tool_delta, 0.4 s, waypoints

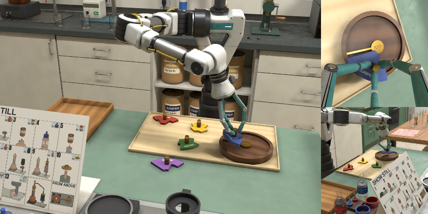R 278 655 1166, 33 94 -10, 36 -23 -90, 16, tips 0 -14 199, 13 7 199, -12 6 200. Camera 1516, 0 43 90, 100 -1 0

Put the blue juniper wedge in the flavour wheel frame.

R497497524500501496485t500503499i498499500m503497499
